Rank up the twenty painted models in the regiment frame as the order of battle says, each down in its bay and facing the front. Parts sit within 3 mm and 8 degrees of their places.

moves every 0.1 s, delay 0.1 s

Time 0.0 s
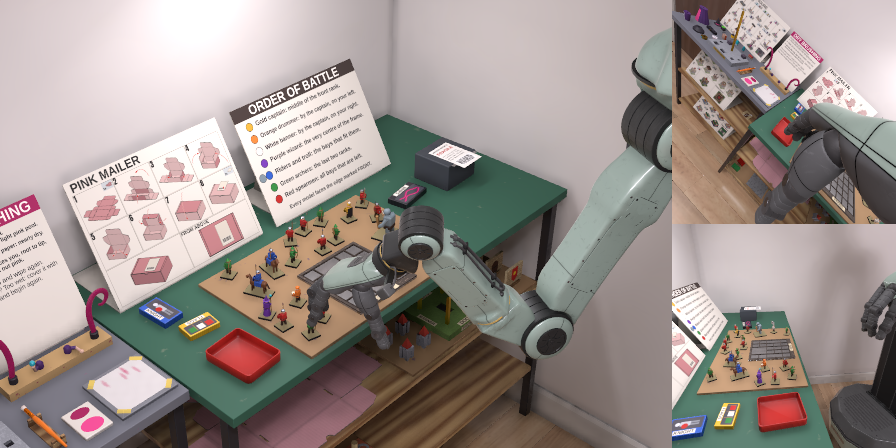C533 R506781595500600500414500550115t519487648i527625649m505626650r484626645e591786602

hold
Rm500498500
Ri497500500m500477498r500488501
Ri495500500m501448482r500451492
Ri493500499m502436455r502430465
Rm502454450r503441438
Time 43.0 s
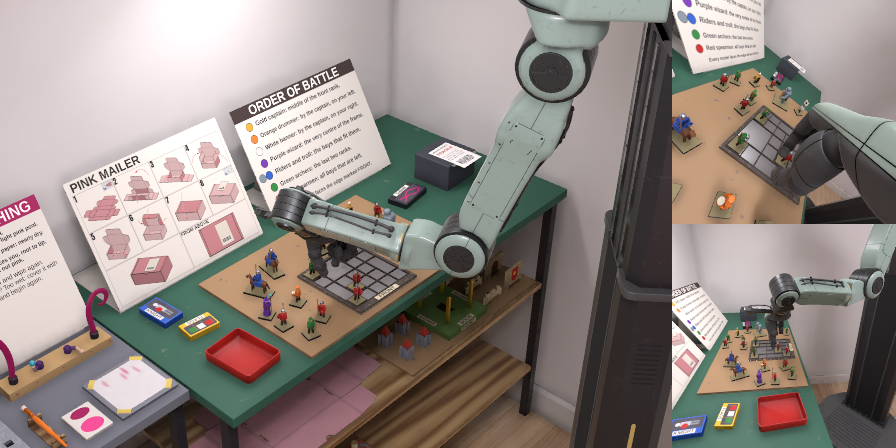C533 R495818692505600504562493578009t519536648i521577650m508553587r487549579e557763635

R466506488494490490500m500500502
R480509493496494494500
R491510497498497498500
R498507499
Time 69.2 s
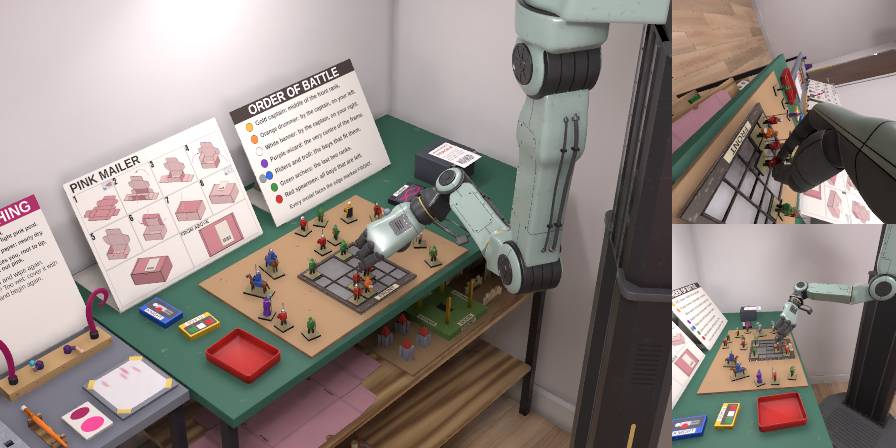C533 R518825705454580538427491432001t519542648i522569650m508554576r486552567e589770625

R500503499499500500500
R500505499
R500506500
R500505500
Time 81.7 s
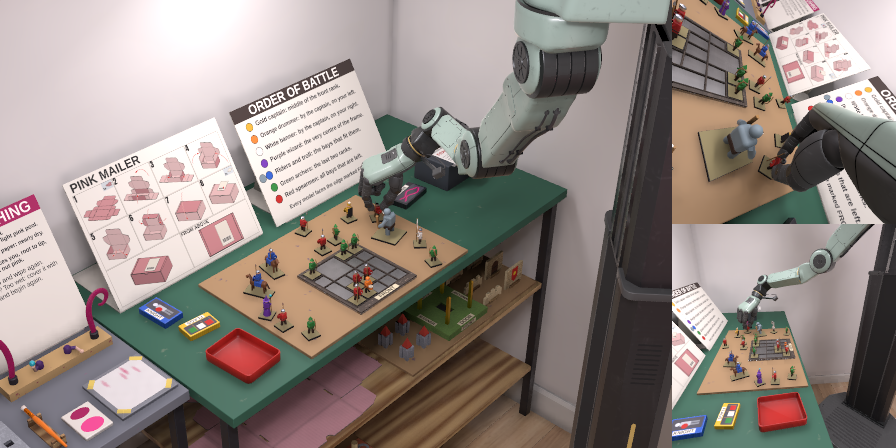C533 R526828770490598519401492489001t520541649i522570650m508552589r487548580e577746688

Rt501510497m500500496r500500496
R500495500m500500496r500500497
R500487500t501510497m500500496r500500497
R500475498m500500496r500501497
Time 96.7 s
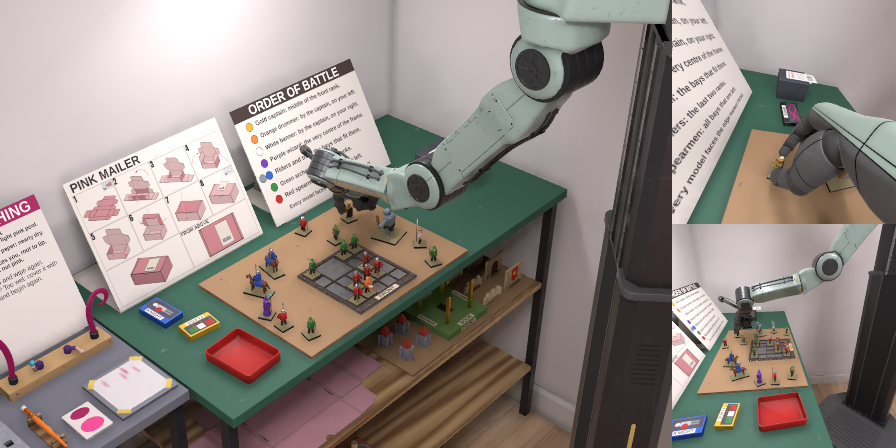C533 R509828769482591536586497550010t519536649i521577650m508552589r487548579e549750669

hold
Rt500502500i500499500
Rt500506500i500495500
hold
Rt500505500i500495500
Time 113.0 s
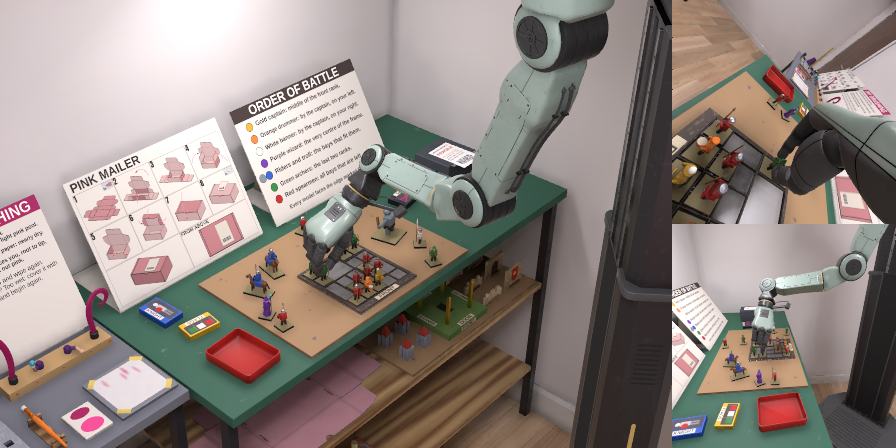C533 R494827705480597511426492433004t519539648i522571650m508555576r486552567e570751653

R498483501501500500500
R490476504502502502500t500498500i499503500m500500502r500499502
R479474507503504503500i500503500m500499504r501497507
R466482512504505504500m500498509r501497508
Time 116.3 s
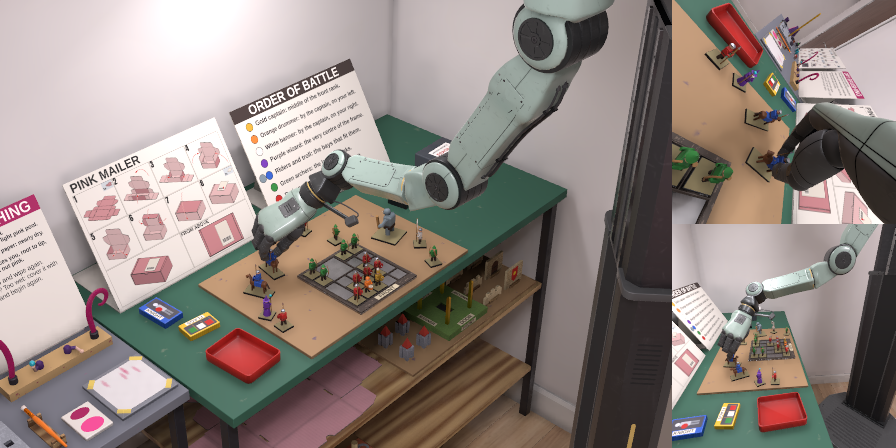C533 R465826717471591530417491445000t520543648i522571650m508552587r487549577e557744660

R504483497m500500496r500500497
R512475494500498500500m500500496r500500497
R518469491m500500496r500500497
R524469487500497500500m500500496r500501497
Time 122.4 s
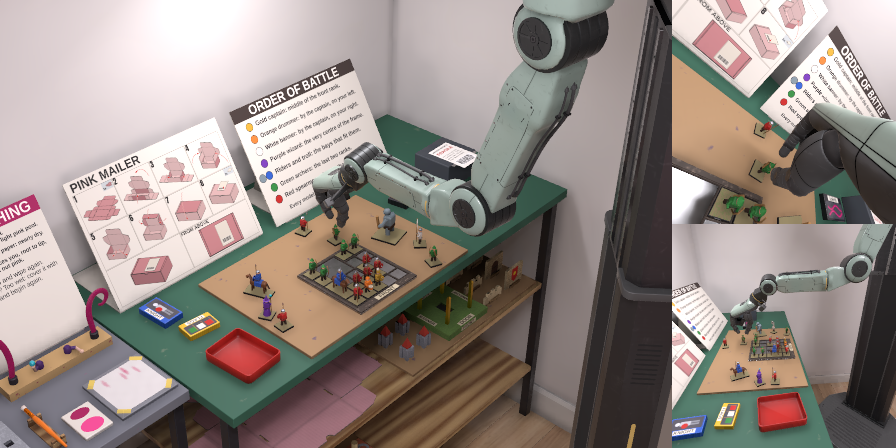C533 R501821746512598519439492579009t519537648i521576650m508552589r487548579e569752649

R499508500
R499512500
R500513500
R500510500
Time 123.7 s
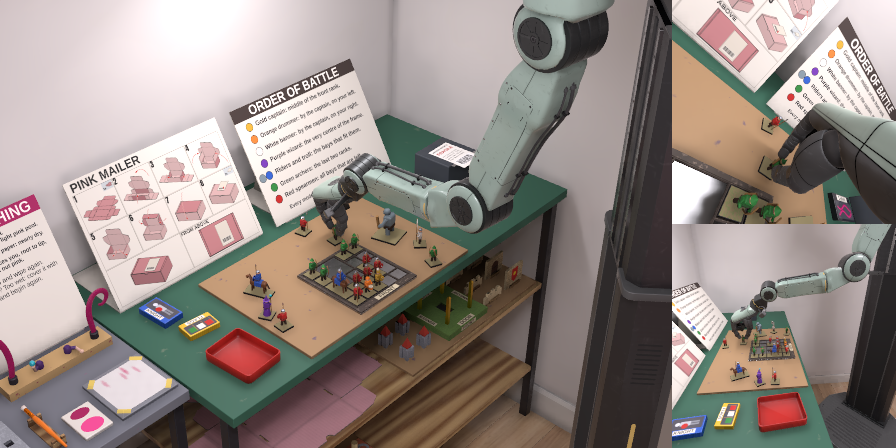C533 R500828746512598519439492579003t519540648i521572650m508553589r487548579e568751650

Rt500501500i500499500
Rt500502499i500497499
Rt501506498i501493498m501500497r500500497
Rt501510497i502490497m501500496r500500496
hold
R500496500500501500500t501510497i501491497m500500496r500500497
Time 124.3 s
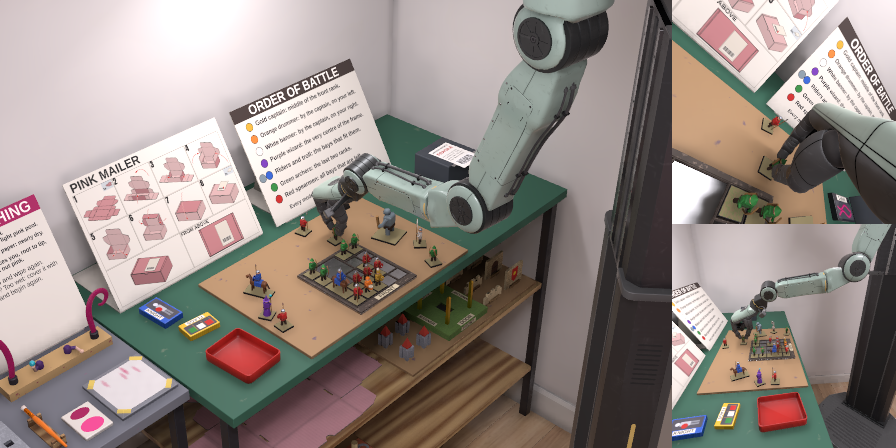C533 R500828746512598519439492579001t519541648i522569650m508553587r487549577e568751650

R500488499500502500500m500500496r500500497
R502476497500507500500m500500496r500500497
R506463494500515500500m500500496r500501497
R508462491500523500500m500500496r500501497
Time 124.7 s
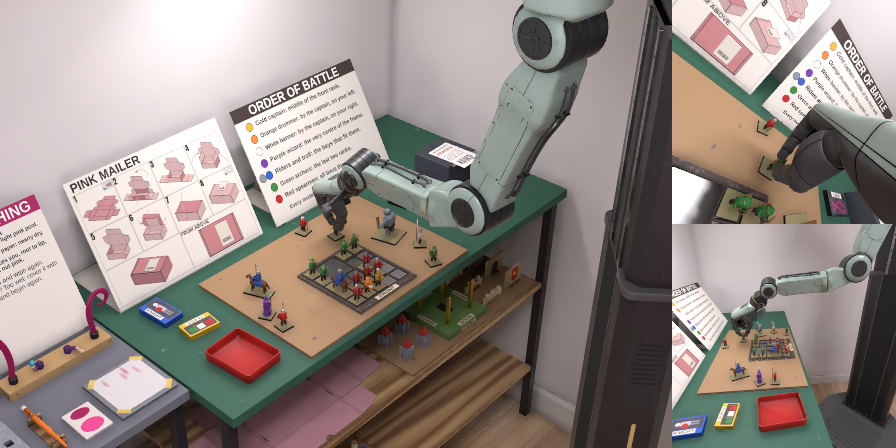C533 R501823746512598518443492582000t519542648i521569650m508553582r487549573e569752648

R510471490500528499500
R511482489500531499500m500500497r500501497
R512491489500533499500
R513498489500534499500m500501498r500501498
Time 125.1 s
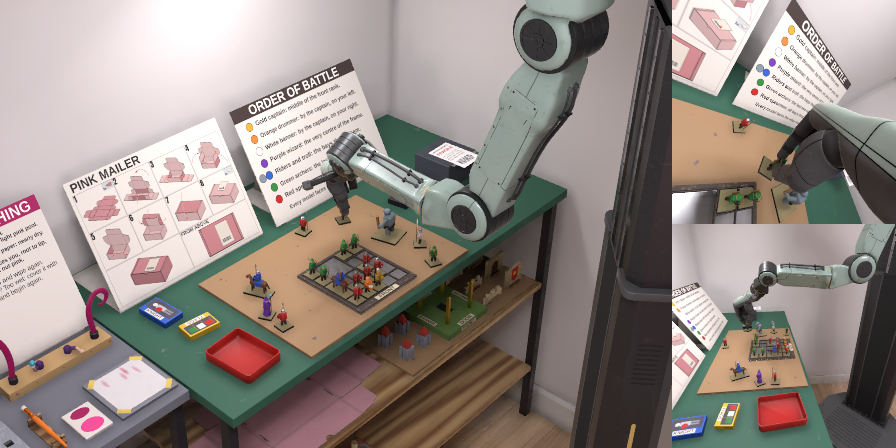C533 R505810741518598512480492598000t519542648i521569650m508553578r487550570e567752645

R513500488500535499500
R513500488499535499500
R513500488499535499500
R513504488499534499500
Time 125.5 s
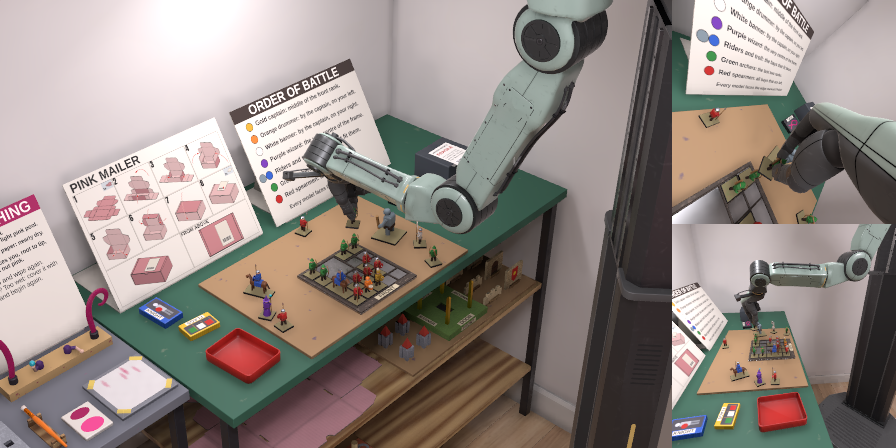C533 R511809735521598501531492595001t519542648i521569650m508554576r487551568e560749649

R512512489499531499500
R510520492499525499500
R507527495500516499500
R504528497500508499500
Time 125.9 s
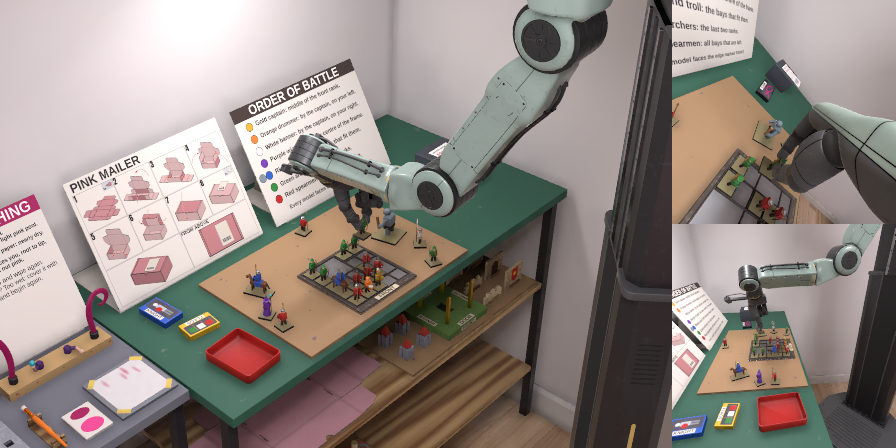C533 R516814730520598491570492571001t519542648i521569650m508554576r487551568e551744656

R502521498499503500500
R500512499
R500505500
hold
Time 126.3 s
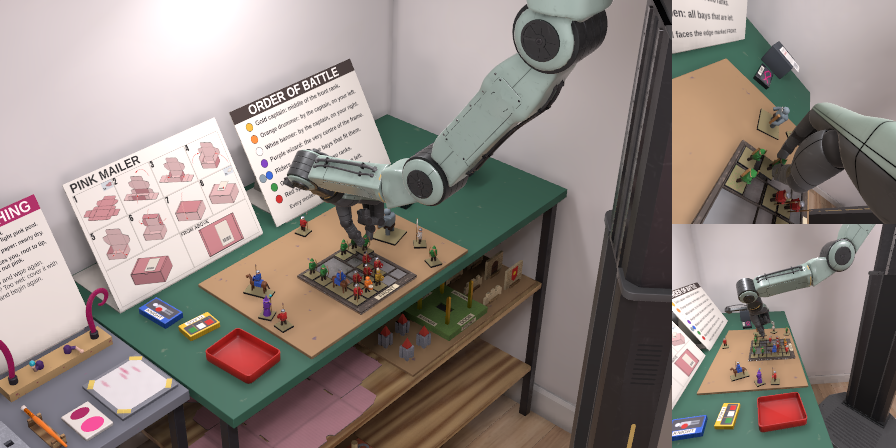C533 R517824729519598489575492566001t519542648i521569650m508554576r487551568e548741659

hold
R500503500
R500505501
R500506501
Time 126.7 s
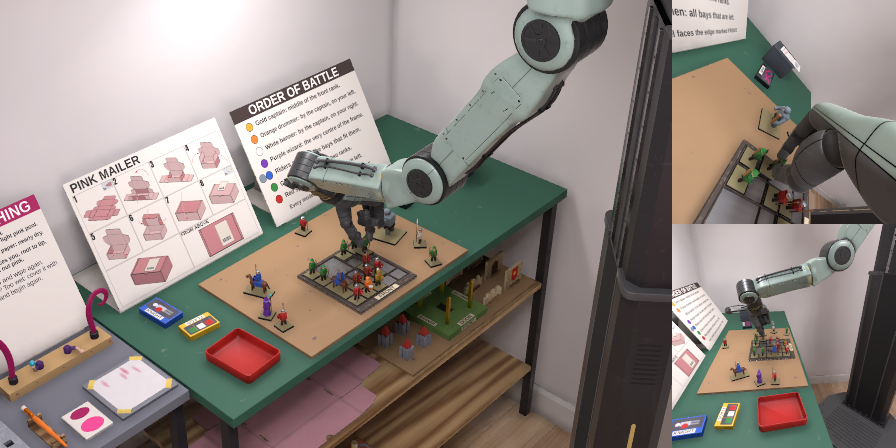C533 R517825729519598489575493566001t519542648i521569650m508554576r487551568e548741659

R500506501
hold
hold
Rt501507498i501493498r500501500
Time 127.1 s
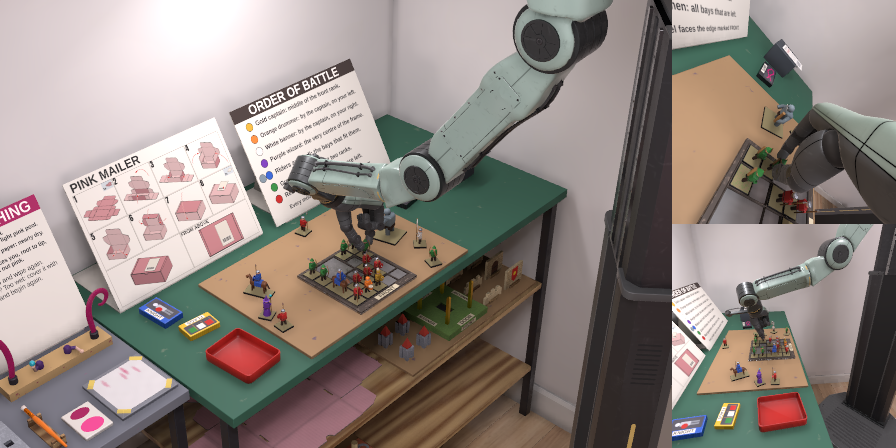C533 R517827730519598489575493566001t519542648i522569650m508554576r487551568e546740661

Rt500502499i500498499
Rt500499500i500501500r500499500
Rr500499500
Ri500501500
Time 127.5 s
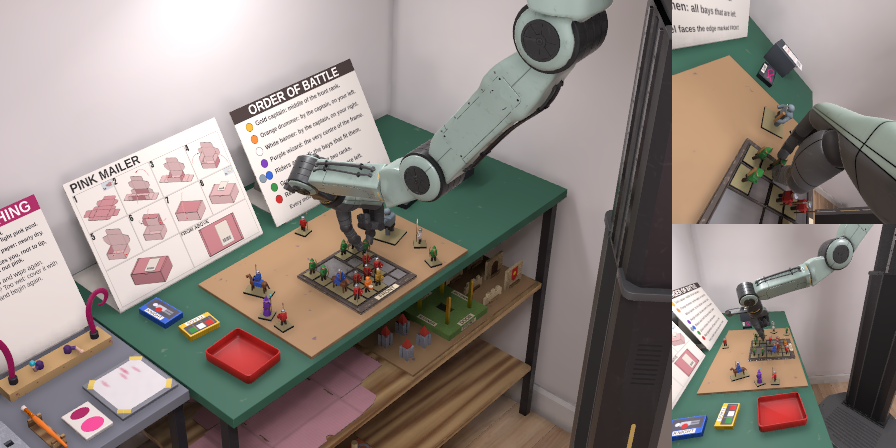C533 R517827730519598489575493566003t519540648i521571650m508554576r487551568e547740660

Rt500499500i500501500
R500499500
R500492500t500496500i499504500
R501483500500499500500i499503500
R505477502500496500500t500498500i499504500m500500502r500499504
R511476504500493500500t501500500m500500505r500499506
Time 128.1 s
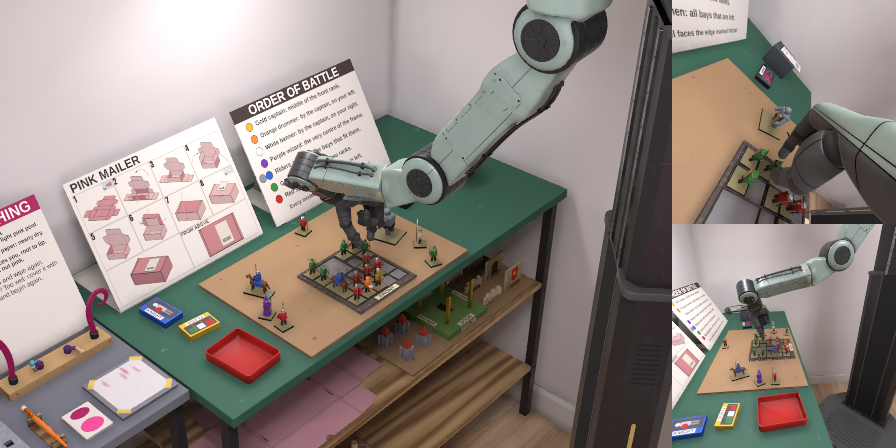C533 R517823730519598489574493567008t519537648i521574650m509554576r487551568e548741659

R520481507500487500500t501500500m500499505r500499506
R530491511500479500500m499499509r500499507
R536498513500475500500m499500505r500499506
R541499515501472500500m499501504
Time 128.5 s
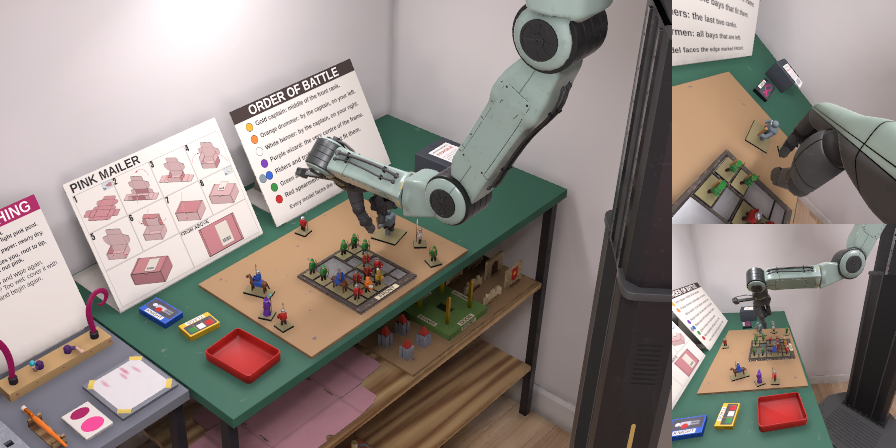C533 R526816733521598493559493580009t520537648i521576650m508553582r487549575e561749651

R544500516501470500500m500500503
R542500514501471499500m500500503r500500501
R536500512501475499500
R523501508502484500500m500500502
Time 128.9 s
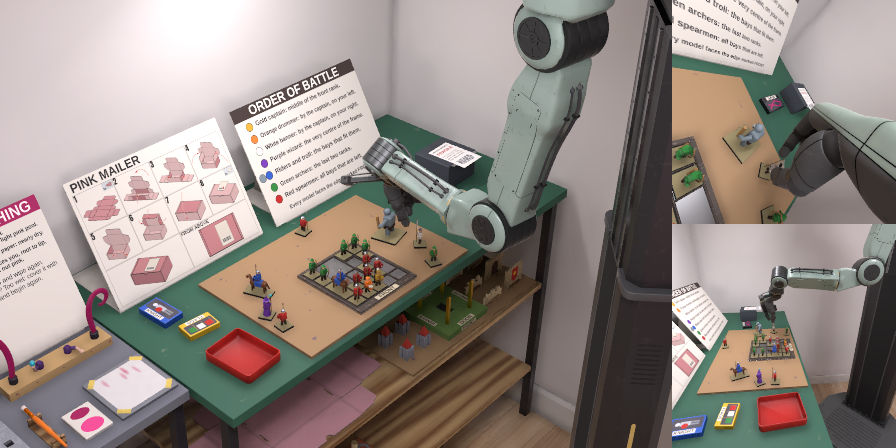C533 R544815740522598502520494598009t520537648i521576650m508553588r487548579e579755638

R510503504502493500500
R503503501501498500500
hold
hold
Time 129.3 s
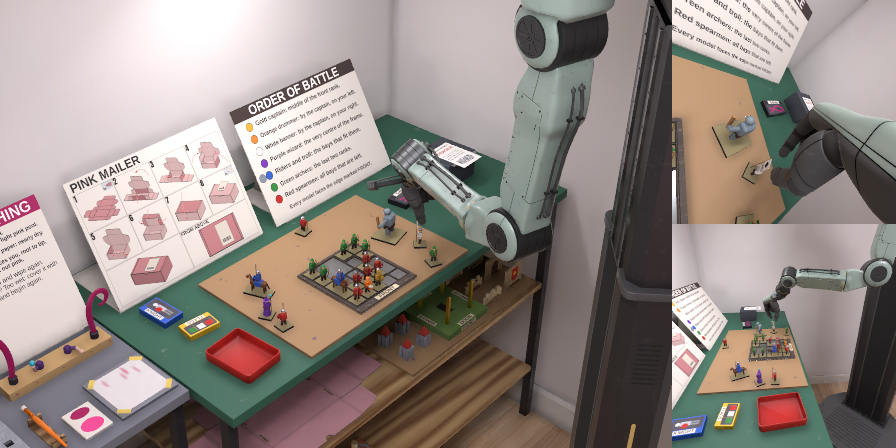C533 R550816742521598506505492600009t520537648i521576650m508553589r487548580e584756633

hold
R500508500
R499517500
R499522500
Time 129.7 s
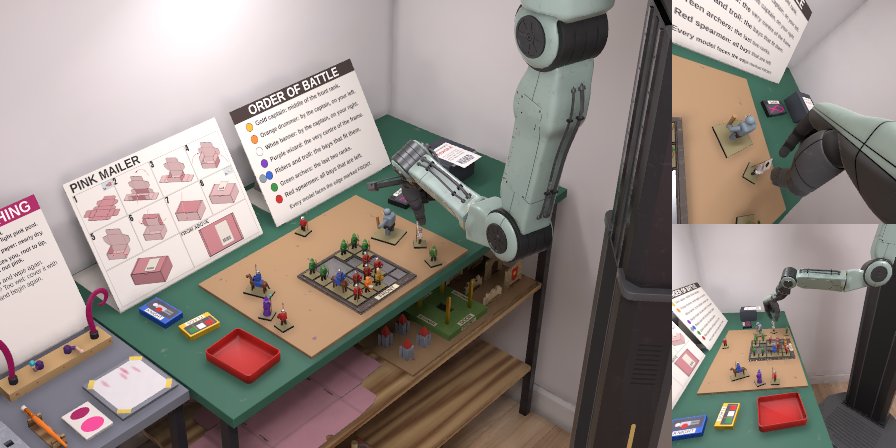C533 R550817742521598507505492600009t520537648i521576650m508553589r487548580e584756633

R499523500
R500519500
R501512500
R501506500
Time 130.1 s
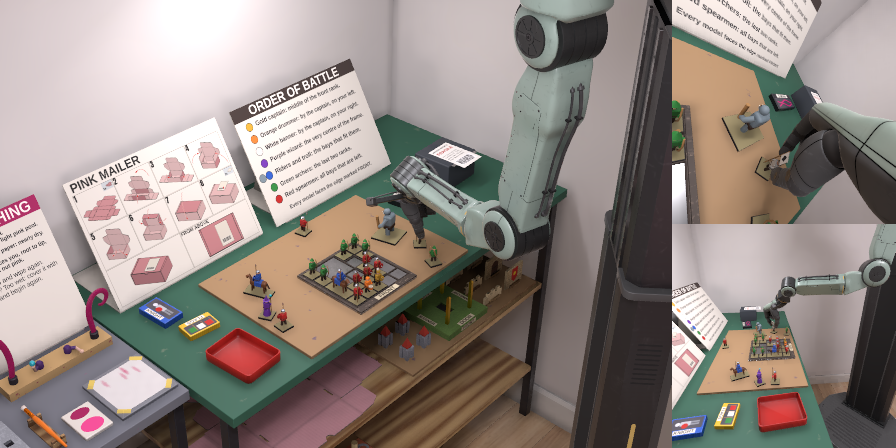C533 R550827742521597507505492600009t520537648i521576650m508553589r487548580e583756635

hold
hold
hold
Rt500502500i501496500
Rt500503500i501495500
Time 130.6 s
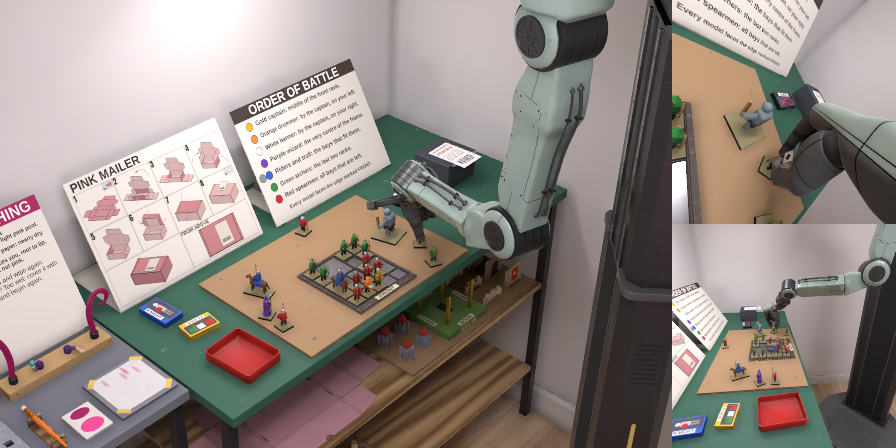C533 R550828742521598507505492600009t520537648i521576650m508553589r487548580e583756635

Ri501495500
Rt500503501i500495500
Rt500503500i500495500
Rt500504500i500497500
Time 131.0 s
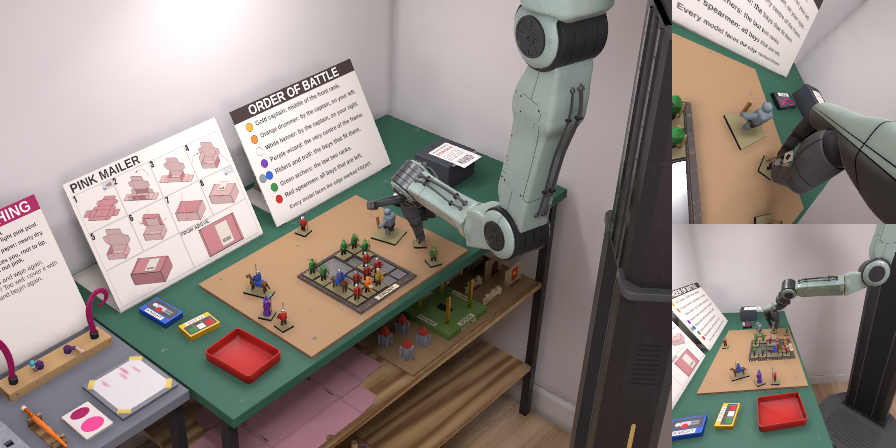C533 R550828742521598507505492600003t520540649i521570651m508553590r487548580e583756635

Rt500502499i501497499
Rt500506498i501493497m500500498r500500498
Rt501509497i502489496m500500496r500500496
Rt501510497
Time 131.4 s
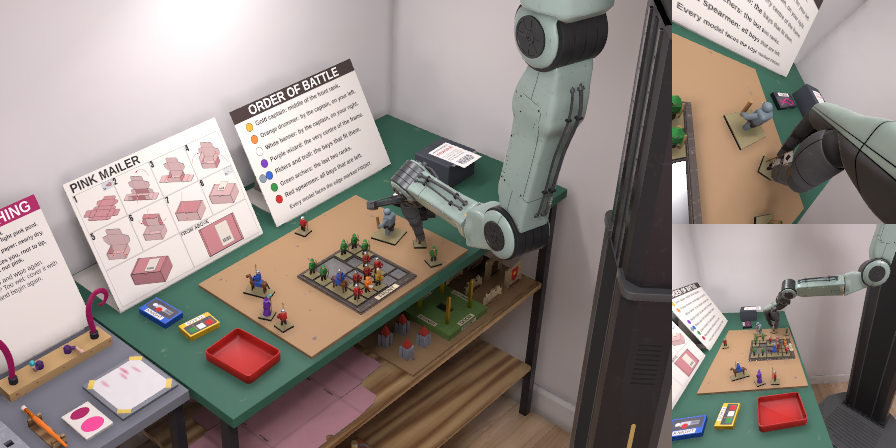C533 R550828742521598507505492600001t519540649i522569650m508553588r487548579e583756635

R499495499500499500500t501510497m500500496r500500496
R499487499500498500500m500500496r500500497
R498476496500493500500m500500496r500500497
R497464491500485500500m500500496r500501497
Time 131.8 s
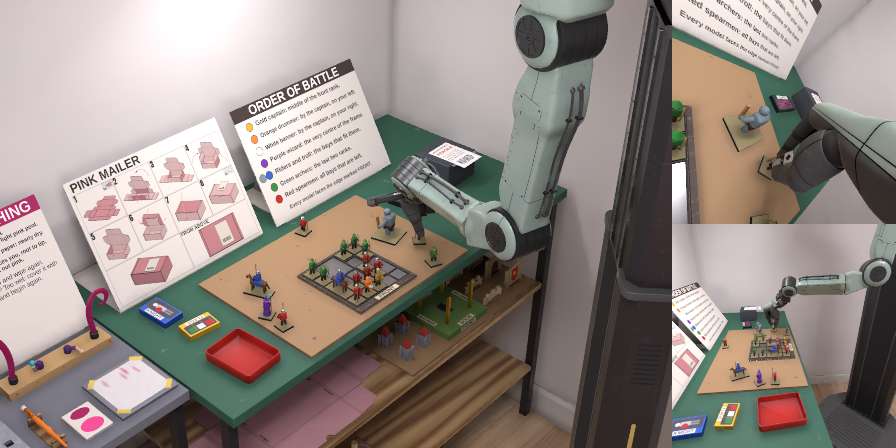C533 R550824742521598507503492600001t520541648i522568650m508553583r487548574e584756634

R495463487500479500500
R494473485500476500500m500500496r500501497
R493483485500474500500
R493491486500474500500m500500497r500501497
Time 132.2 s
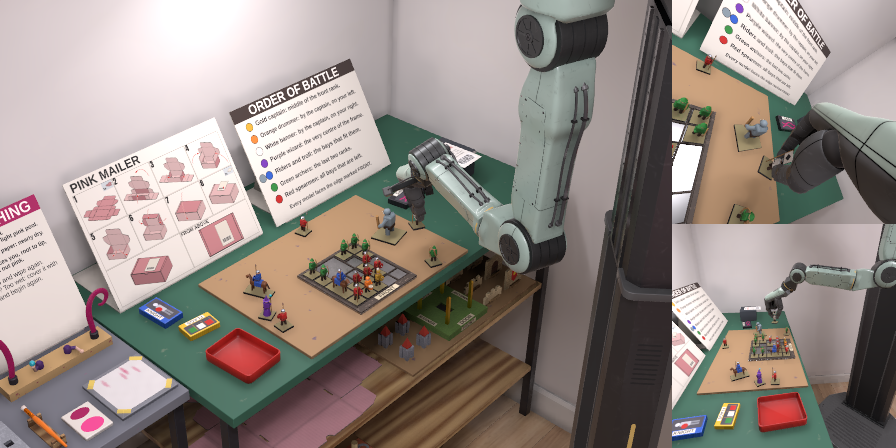C533 R547811736518597514470492595001t520541648i522568650m508553579r487550570e589757625

R493498486500474500500i501491497m500501498
R493501486499475500500
R494501486499475500500r500501499
R494500486500474501500
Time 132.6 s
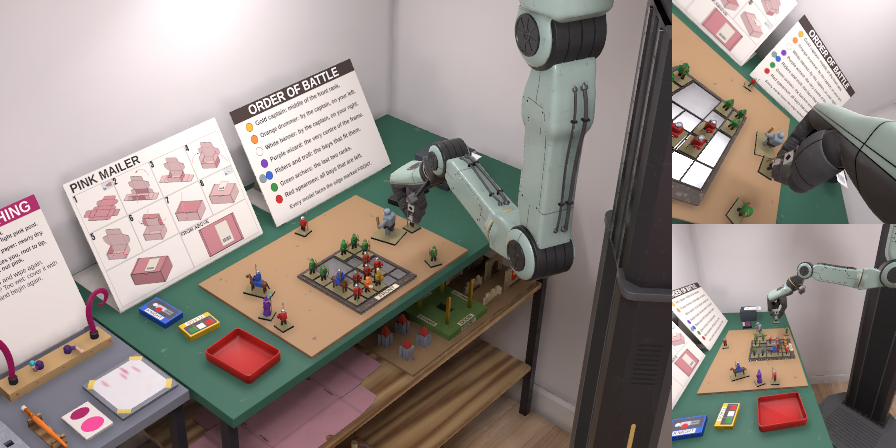C533 R544809730512597520436492577001t520541648i522568650m508554576r487550568e592757619

R493500485499474501500
R493501485499473500500
R493501485499471500500
R492501484499469500500
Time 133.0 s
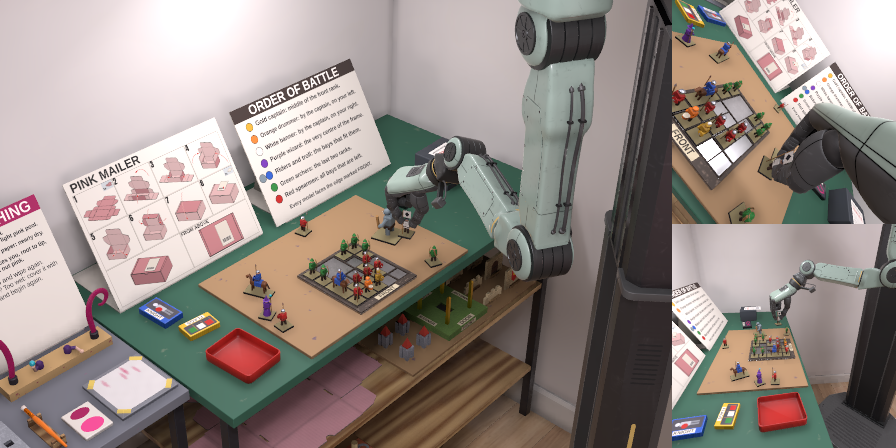C533 R540809724503597523411492544001t520541648i522568650m508554576r487551567e591757618

R491501483499468500500
R491501482499467500500
R492500483498467500500
R492501483498467500500
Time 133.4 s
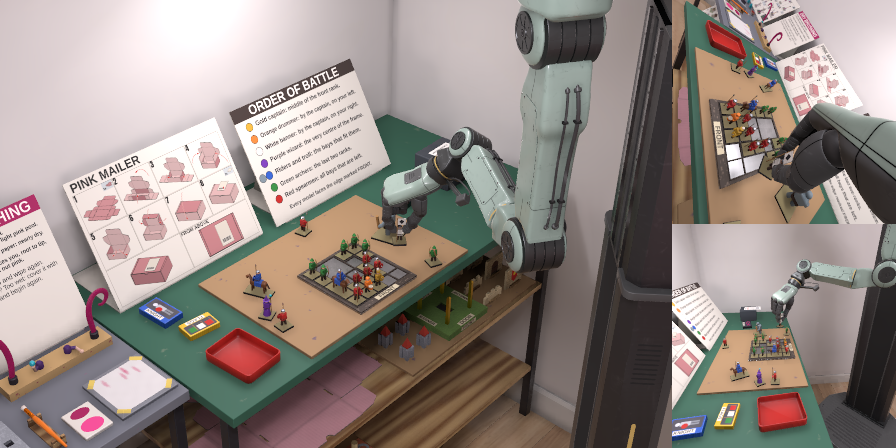C533 R536809716492597522400493497001t520541648i522568650m508554576r487551567e590757624

R491501483498467500500
R491502483499467499500
R492506485499470499500
R494513488498477500500
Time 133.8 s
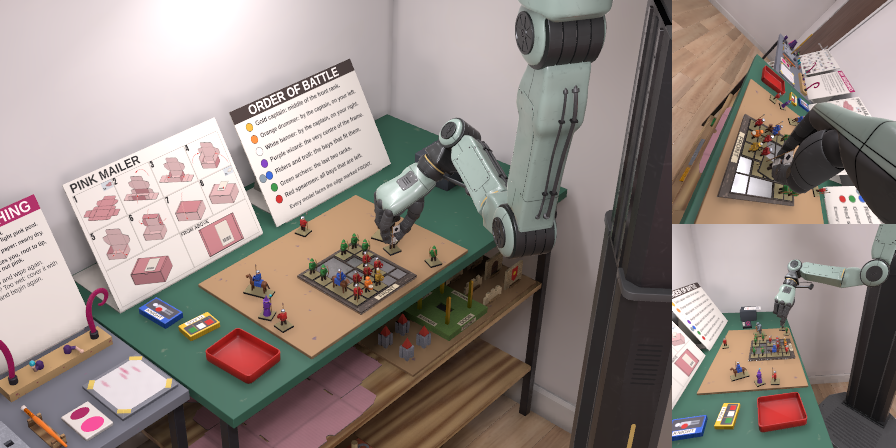C533 R531810708483597516414493450001t520541648i522568650m508554576r487551567e587756635

R496521492498485500500
R498528497499493499500
R500528499
R501520499
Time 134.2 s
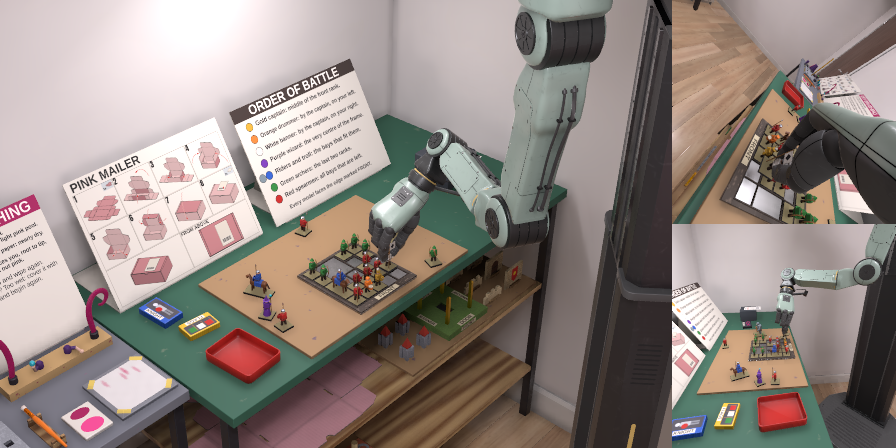C533 R530820706481598511425493434001t520541648i522568650m508554576r487551567e585755641

R501511499500500500500
R500504500
hold
hold
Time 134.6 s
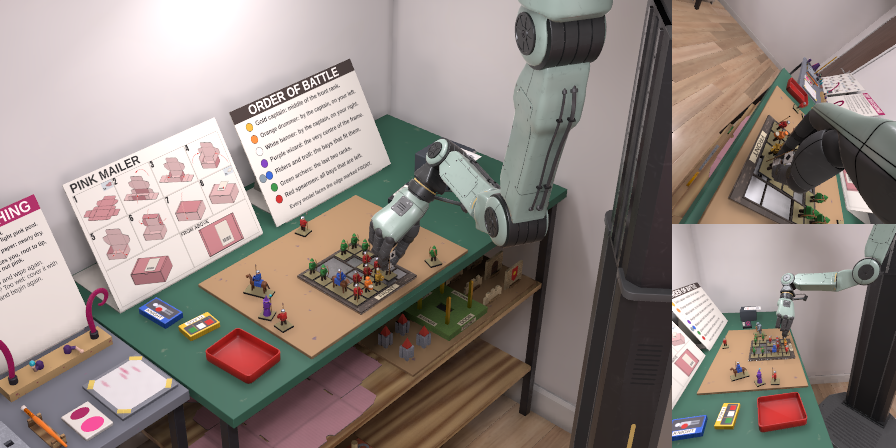C533 R530824705481598511425492434001t520541648i522568650m508554576r487551567e584755642

R500503500
R500505500
R500506500
R500506500
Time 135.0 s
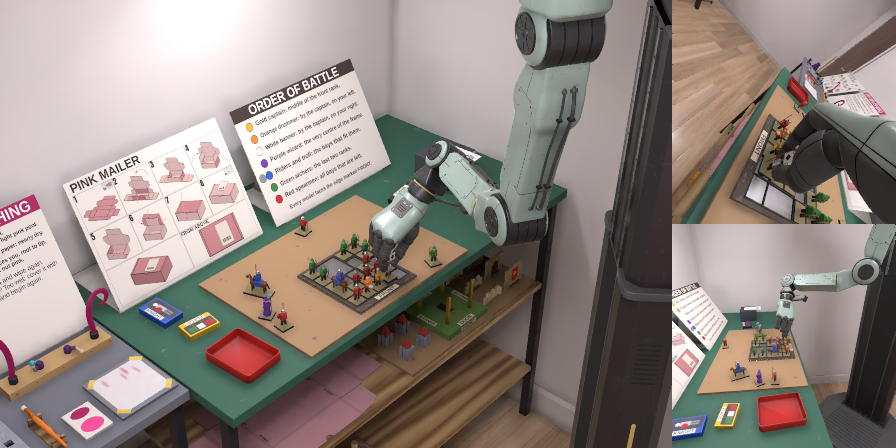C533 R530826706481598511425493434001t520541648i522568650m508554576r487551567e584755642

hold
R500501500
hold
hold
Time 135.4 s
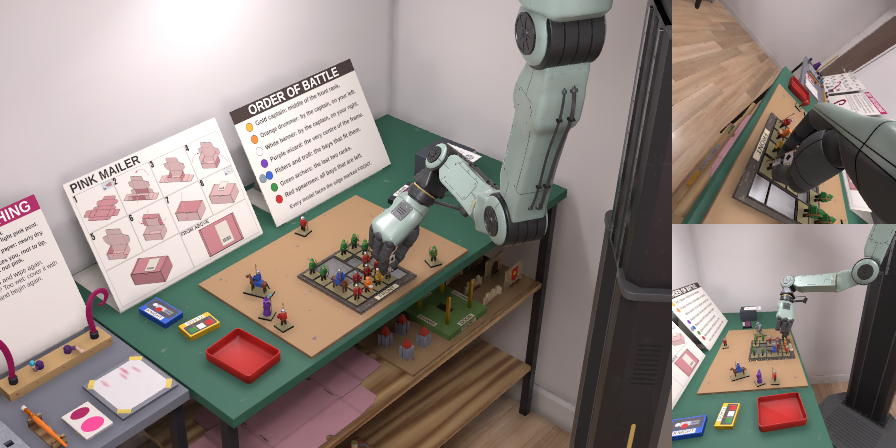C533 R530827706481598511425493434001t520541648i522568650m508554576r487551567e584755643

R500500500500499500500t502507498i501493498
Rt500502499i500498499
Rt500499500i500501500
hold
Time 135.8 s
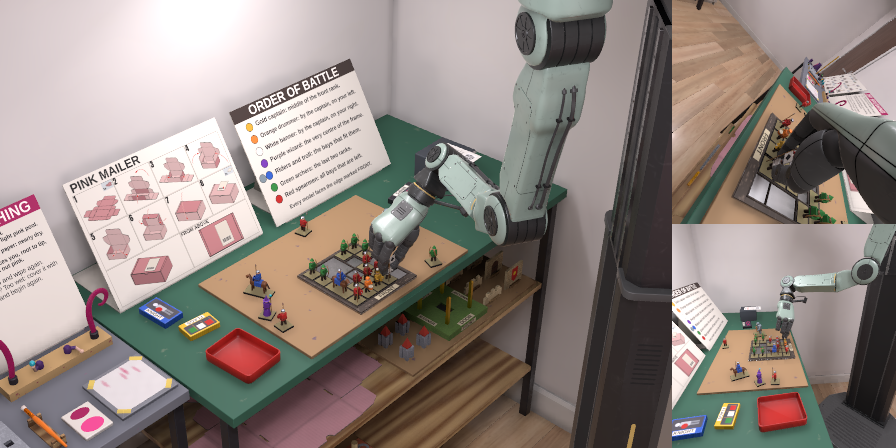C533 R530827705481598511426493434002t520540648i522569650m508554576r487551567e584755643

Rt500499500i500501500
Ri500501500
R500498500t500499500
R500491500t500497500i499504500
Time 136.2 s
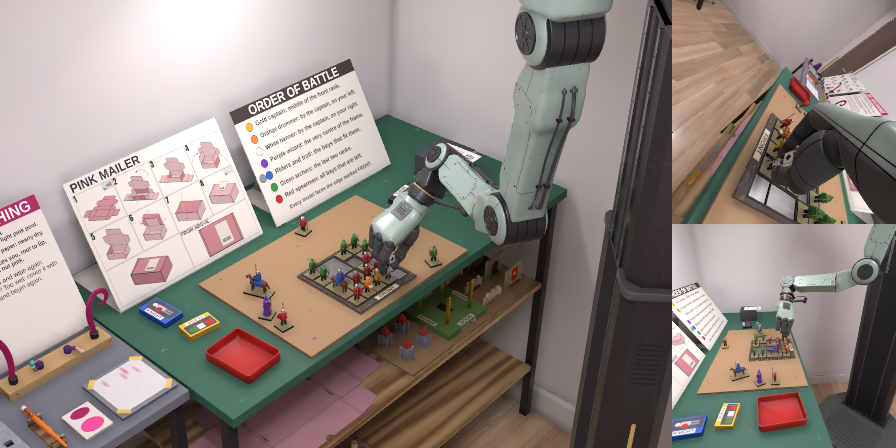C533 R530827705481598511426493434005t519539648i522571650m508554576r487551567e584755643

R500483500i499503500
R500473500i499504500m500499503r500499503
R502467501500501500500m500499504r500497507
R509475505500503500500i500502500m500499509r500498509
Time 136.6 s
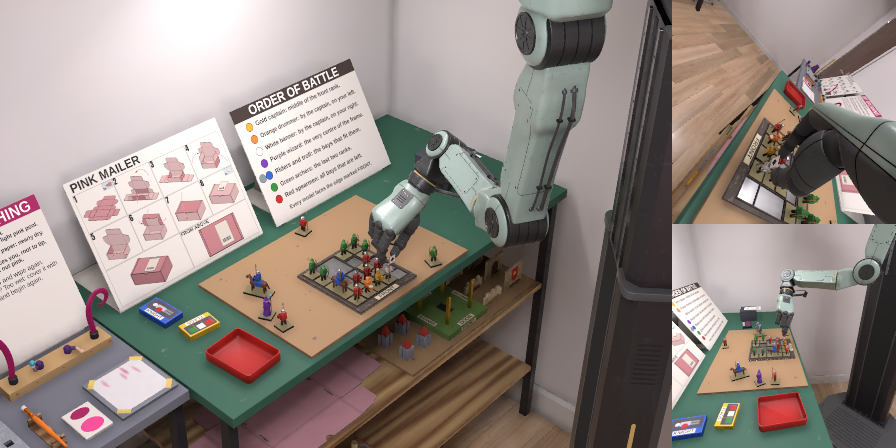C533 R530818706481597511425493434009t519536648i521574650m508553578r487551569e584755642

R517487511500507500500m500500506
R526495518499511500500m500501505r500500505
R533499523500514500500m500500503
R536502525500515500500m500500503r500500502
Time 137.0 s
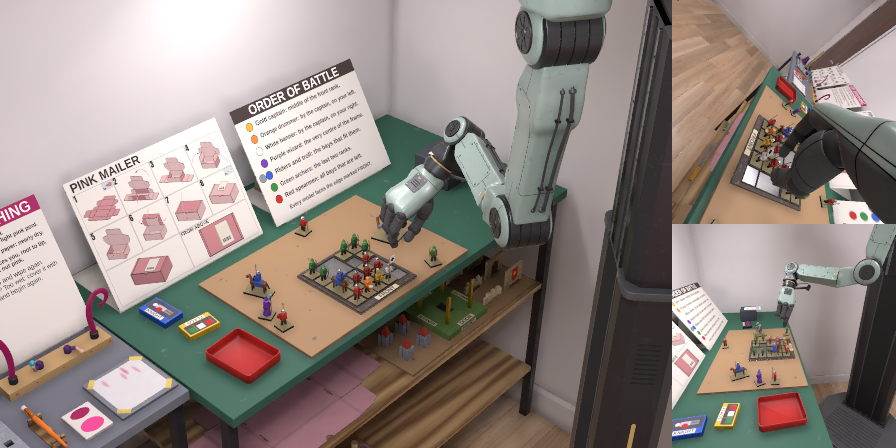C533 R539812712482597513417492444009t519536648i521576650m508553585r487549578e586755641

R536505524500515500500r500500501
R532513521500514499500m500500502
R526521517500511499500
R515520511501506499500m500500502
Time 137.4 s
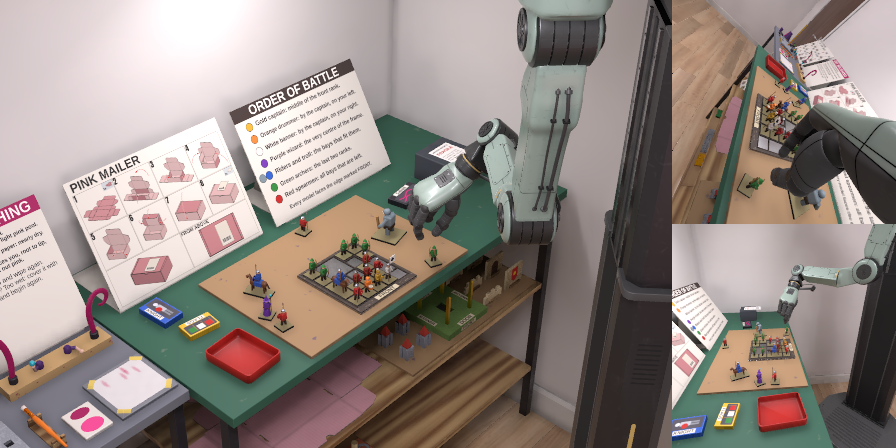C533 R554816721485598516407492463009t519536648i521576650m508553588r487549579e589755642

R506514505501503499500
R502507501m500500501
hold
hold
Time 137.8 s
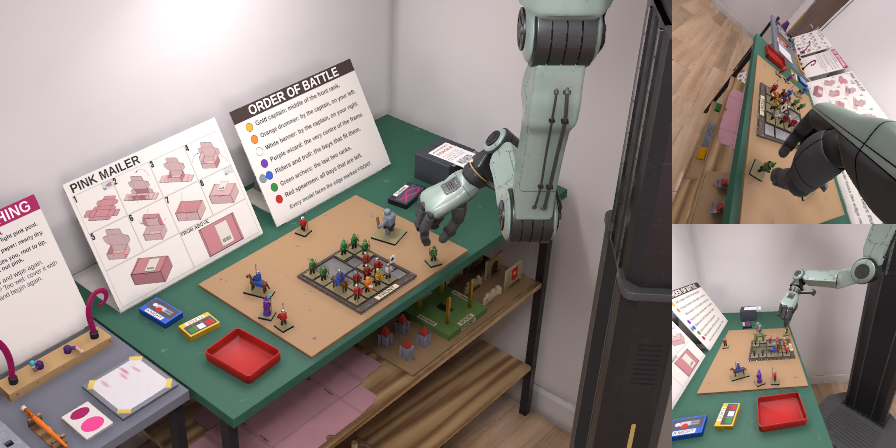C533 R557822724486598517406492467009t519536648i521576650m508553590r487549579e590755644

hold
R499504500
R499509500
R499512500
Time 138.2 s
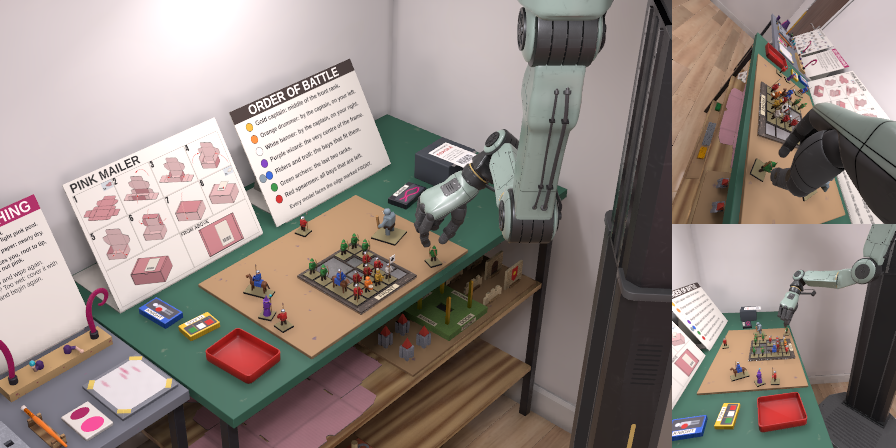C533 R557823724486598517406493467009t519536648i521576650m508553590r487549579e590755644

R500512500
R500510500
R500507500
hold
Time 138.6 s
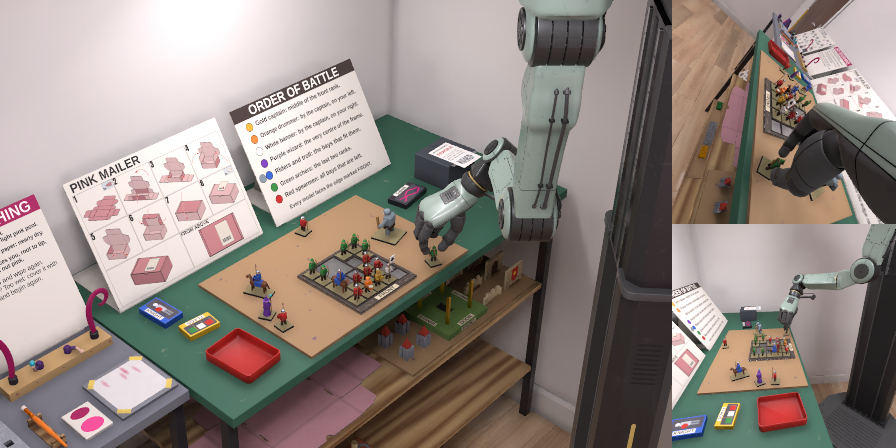C533 R557828724486598517406493467009t519536648i521576650m508553590r487549579e590755645

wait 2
Rt500502500i500497500
Rt500504500i500495500
hold
Rt500503500i501495500
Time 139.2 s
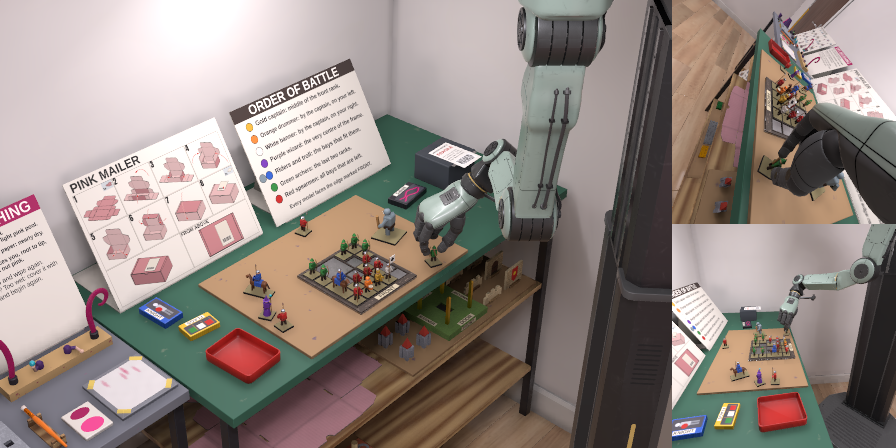C533 R557828724486598517406493467006t519538648i521573650m508553590r487549579e590755645

Rt500503500i501495500
Rt500503500i501495500
Rt500502500i500497499m500500499
Rt501505498i501494497m500500497r500500498
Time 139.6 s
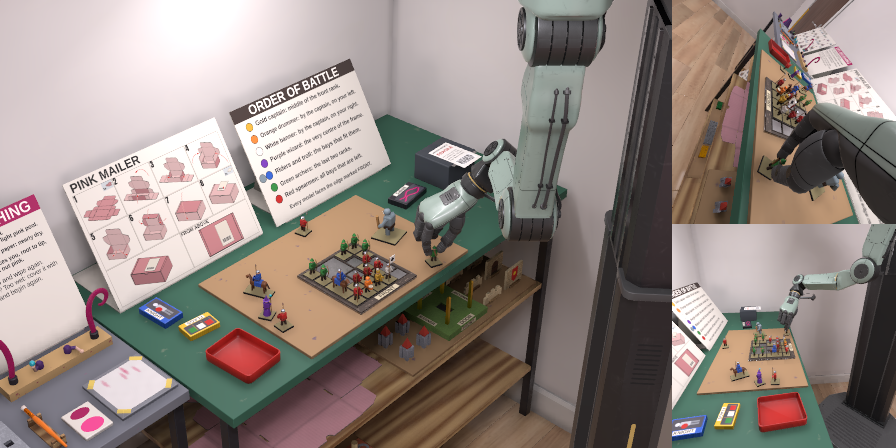C533 R557828724486598517406493467002t519540649i522570651m508553590r487549579e590755645

Rt501509497i501491496m500499496r500500496
Rm500500496
R500496500t501510497m500500496r500500497
R499488500500502500500m500500496r500500497
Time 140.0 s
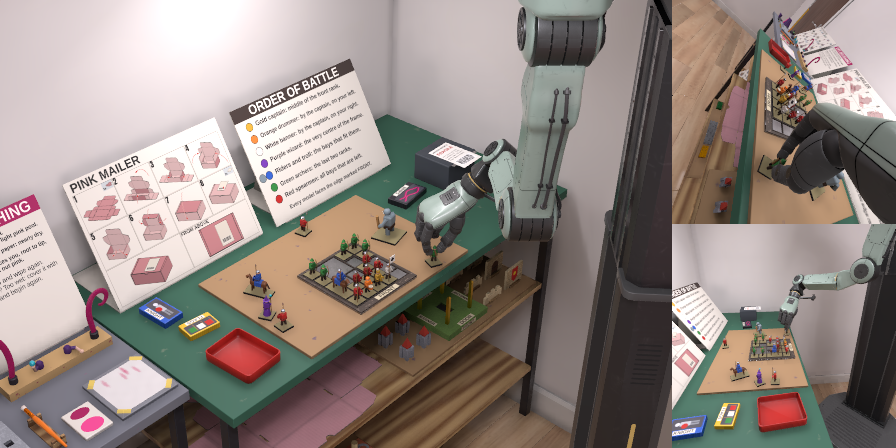C533 R557828724486598517406493467001t520541648i522568650m508552586r487549576e590755645

R496476500500507500500m500500496r500500497
R491465499500514500500t501509498m500500496r500501497
R487463498500521500500m500500496r500501497
R483471498500528500500
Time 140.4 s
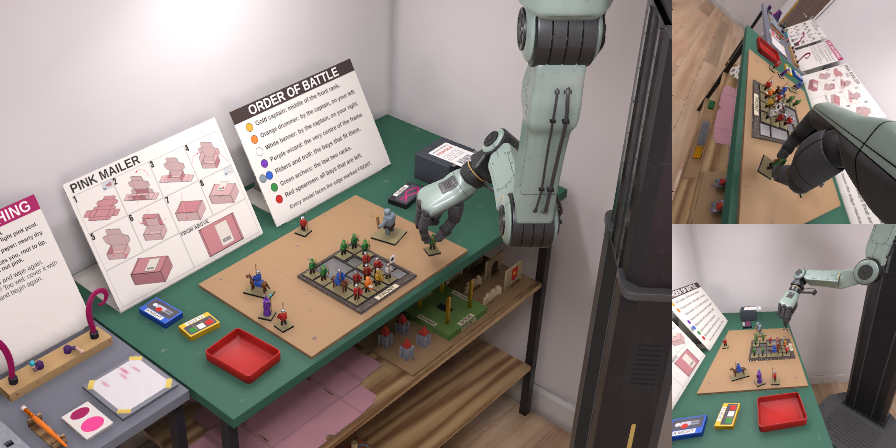C533 R555818724489598519403493478001t520541648i522569650m508553581r487549572e590756639

R481481499500531501500m500500497r500501497
R480492499501531501500
R482499499501530500500m500501498r500501498
R484500499500527500500
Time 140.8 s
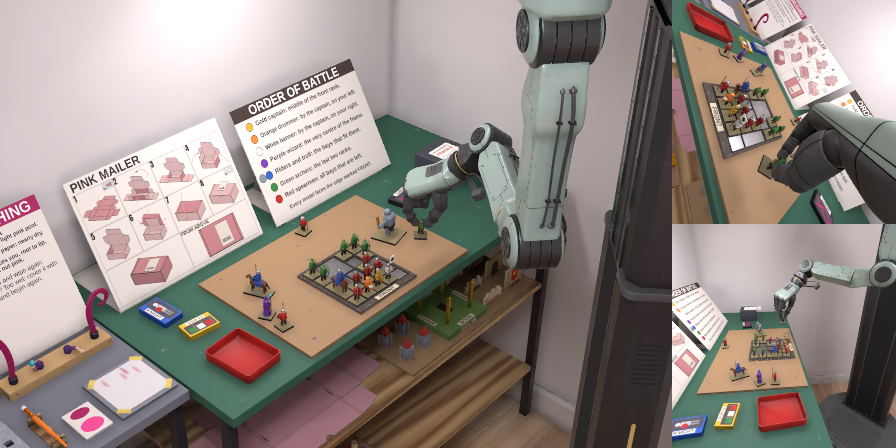C533 R548809723498598522403493522001t520541648i522569650m508553577r487550569e590757624

R485500499501524501500
R486501499501522501500
R487500500501520500500
R488500500501519500500
